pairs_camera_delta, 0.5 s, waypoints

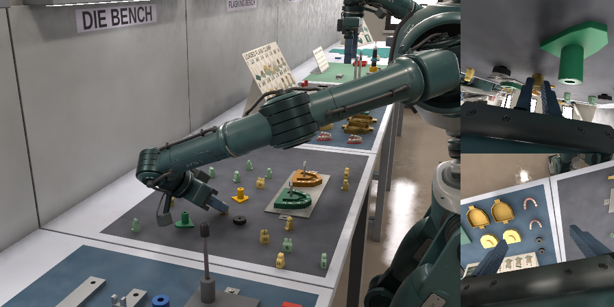R 372 -299 1511, 1 95 33, -36 31 -88, 110. L -25 117 1100, 61 44 66, -62 -26 74, 17. Base. Camera 1355, -1 -95 -33

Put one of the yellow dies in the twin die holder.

R: position x=+0 y=+0 z=+0 | L: position x=+0 y=-4 z=-1 grip=+13 | base forward=+0 left=+0 turn_left=+0.0
